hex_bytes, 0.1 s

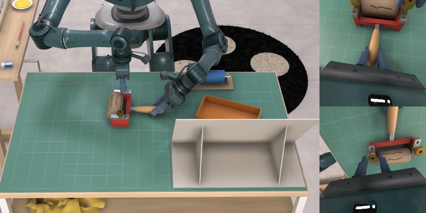R -112 1271 1440, -1 100 -1, 7 -1 -100, 33. L 3 1325 1374, -69 72 -12, 2 18 98, 25. Base. Camera 1344, 1 69 72, 100 -2 0

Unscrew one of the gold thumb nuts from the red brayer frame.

800800800800800800FFF800800800800800800FF5800800800
